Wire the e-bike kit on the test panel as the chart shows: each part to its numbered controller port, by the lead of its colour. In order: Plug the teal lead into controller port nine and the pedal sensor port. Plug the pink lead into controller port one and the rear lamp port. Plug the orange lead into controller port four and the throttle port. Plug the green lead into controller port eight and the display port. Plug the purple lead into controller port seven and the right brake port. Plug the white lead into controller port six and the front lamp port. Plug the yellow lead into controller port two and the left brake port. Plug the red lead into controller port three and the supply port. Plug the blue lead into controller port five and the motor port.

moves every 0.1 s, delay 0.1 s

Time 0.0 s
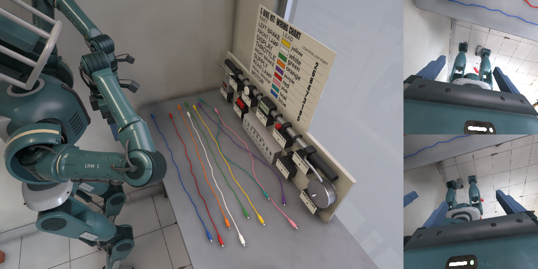C544 R432642403501600500538500407110e468621347 L416656459499600500537500407110e364565499

hold
R500497500 L500497500
R500491500e500491500 L500491500e500491500
R500483500e500482500 L500482500e500482500
R500476500e500476500 L500476500e500477500
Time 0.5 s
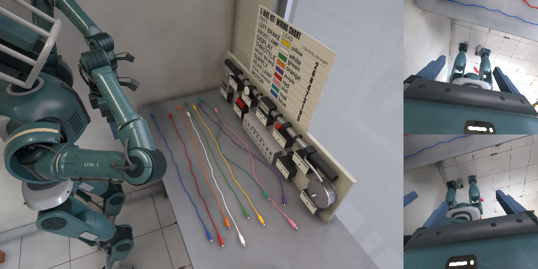C544 R432639403501600500538500407110e467620347 L416654459499600500537500407110e364564499

R500474500e500476501 L500474500e499478501
R500474500e500476501 L500475500e499478501
R500476500e500477500 L500477500e500478500
R500478500e500478500 L500479500e500478500
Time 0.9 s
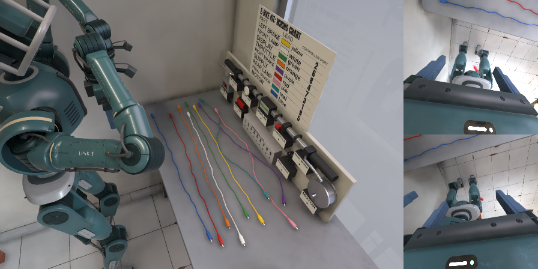C544 R432629403501600500538500407110e467610348 L416643459499600500537500407110e363555499

R500483500e500481499 L500482500e502479499
R500490500e501487499 L500489500e503482498
Re500494499
hold
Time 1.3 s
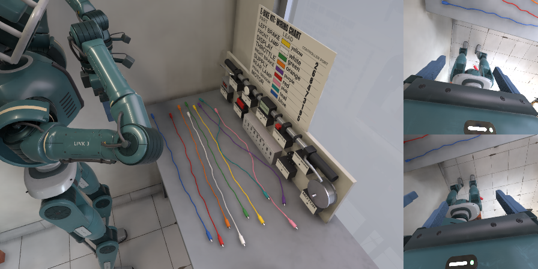C544 R432623403501600500538500407110e468602347 L416637459499600500537500407110e364546499

R500500500
hold
hold
B500499500
B500495500
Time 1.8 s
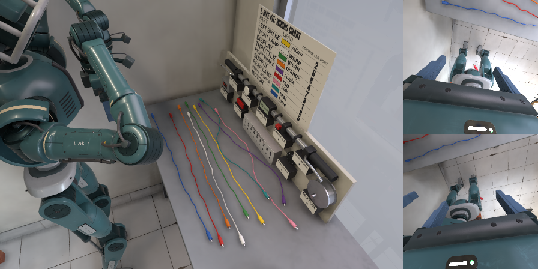C544 R432623403501600500538500407110e468602347 L416637459499600500537500407110e364546499

B500489500
B500483500
B500478500
B500475500
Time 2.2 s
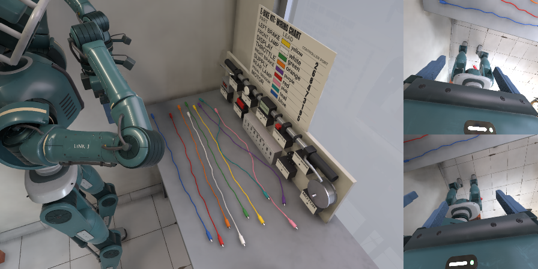C544 R434623399501600500538500407110e469602343 L418637455499600500537500407110e366546495

B500471500
B500467501
B500464501
B500463500
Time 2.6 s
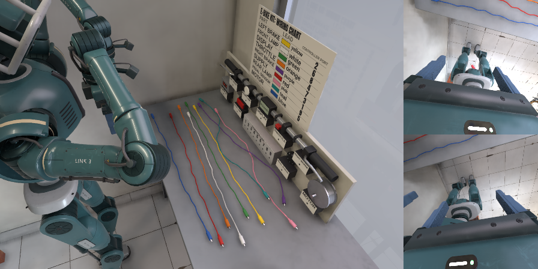C544 R438623388501600500538500407110e473602332 L422637444499600500537500407110e370546484

B500463500
B500462500
B500463500
B500465500
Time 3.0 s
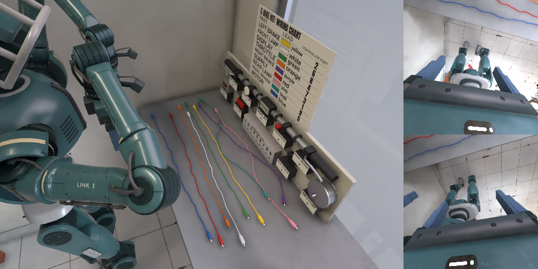C544 R443623375501600500538500407110e479602318 L427637431499600500537500407110e376546469

B500467501
B500470501
B500473500
B500478500
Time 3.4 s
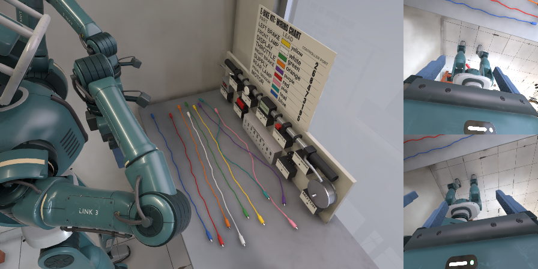C544 R449623360501600500538500407110e485602305 L433637416499600500537500407110e381546456

B500482500
B500488500
B500493500
hold
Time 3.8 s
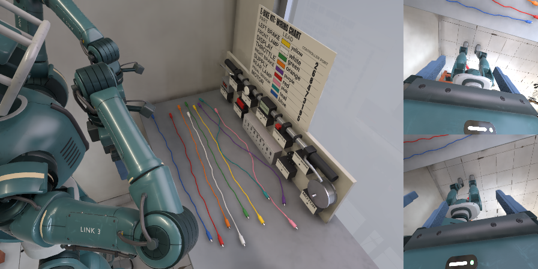C544 R452623353501600500538500407110e488602298 L436637409499600500537500407110e384546449

hold
hold
hold
hold
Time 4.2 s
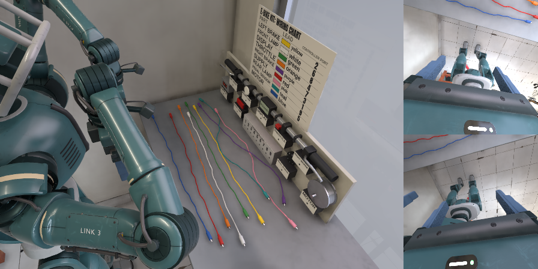C544 R452623353501600500538500407110e488602297 L436637409499600500537500407110e384546448

hold
hold
L500501499499499500500
L500501497498498501500
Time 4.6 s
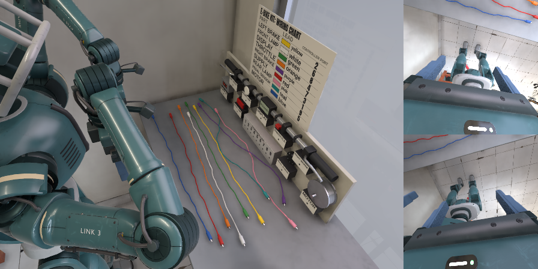C544 R452623352501600500538500407110e488602297 L436637409499600500537500407110e384546448

L500502495498496501500e505503504
L500502494497495501500e507504506
L500503492496494502500e508505508
L500504490495493502500e510506509
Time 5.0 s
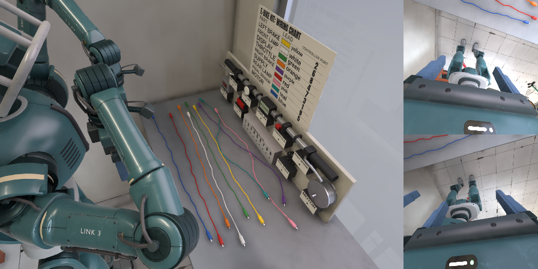C544 R452623352501600500538500407110e488602297 L436638406498600496543497410110e386547450

L500504489495491503500e511507510
L500503487494490504500e512508511
L500503486493488504500e514510513
L500504484492487505500e515512515
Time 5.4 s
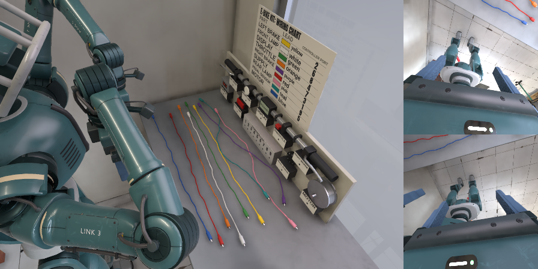C544 R452623352501600500538500407110e488602297 L436639402495599489553493415110e390549454

L499504483491485506500e515514516
L500502482490484507500e516516517
L500501481490482508500e517517518
L500500480489481510500e517520518
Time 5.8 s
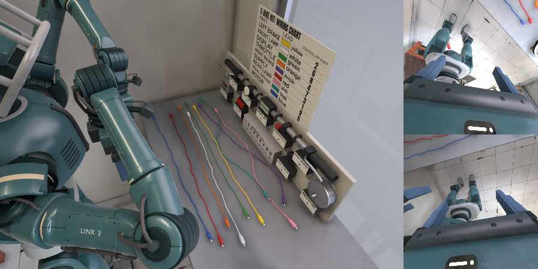C544 R452623352501600500538500407110e488602297 L436640394490596473573489432110e397555460

L501498478488479512500e517524519
L503496478487478514500e517527520
L504493477485476516500e517530521
L506490477484475518500e515532522
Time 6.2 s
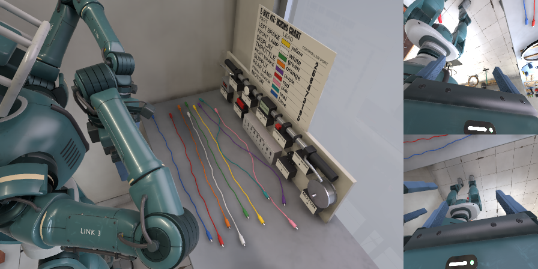C544 R452623352501600500538500407110e488602297 L437639385484587453591495460110e404564468

L509487478483474520500e513535522
L514484481481473523500e511538522
L519480484480472525500e509540521
L524478488479472527500e506542521
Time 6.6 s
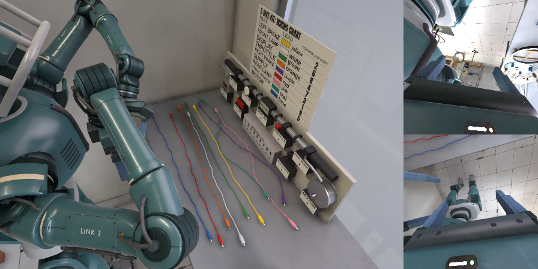C544 R452623352501600500538500407110e488602297 L442633376484566427598519496110e410579477

L529477494477472529500e503544519
L535477501476471531500e499546519
L541480510476471533500e495546518
L544484519475472535500e491545516
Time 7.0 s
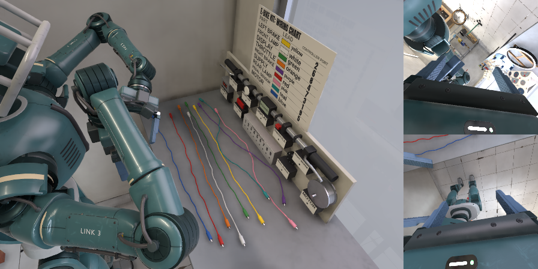C544 R452623352501600500538500407110e488602297 L455623375497534406576561520110e411596485

L548490528474471538500e487546515
L550497537473472539500e484546513
L550506546473472540500e481543510
L550516555472472540500e477540509
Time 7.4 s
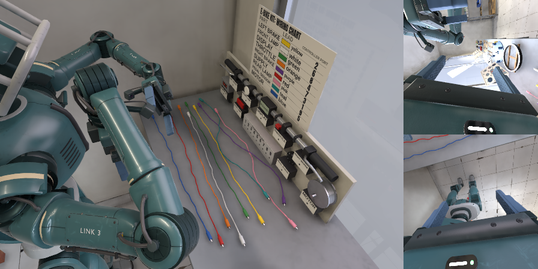C544 R452623352501600500538500407110e488602297 L475620388527504404523597510110e406615491

L549526565470471540500e473537508
L548538575469468541500e470536506
L546549585470464540500e472532503
L542559589473460538500
